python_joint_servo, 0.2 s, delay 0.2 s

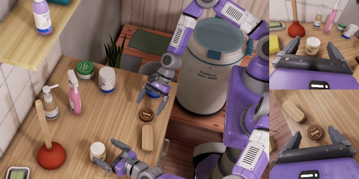R joints 15 62 24 111 29 -5 76, 471 38 61, 26 59 -77, 91 -40 0, 94. L joints 77 80 60 92 47 12 29, 590 324 103, 87 -42 -24, -44 -90 0, 94. Torso joints 379. Camera 384 1017 1358, 10 -63 -77, -97 -22 5
right.servo_j([0.261, 1.078, 0.412, 1.932, 0.511, -0.086, 1.323])
right.gripper.move(0.094)
left.servo_j([1.347, 1.397, 1.049, 1.601, 0.820, 0.218, 0.512])
left.gripper.move(0.094)
torso.move(0.379)

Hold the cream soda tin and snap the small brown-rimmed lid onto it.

right.servo_j([0.260, 1.146, 0.412, 1.885, 0.498, -0.104, 1.310])
left.servo_j([1.296, 1.454, 1.026, 1.518, 0.808, 0.236, 0.499])
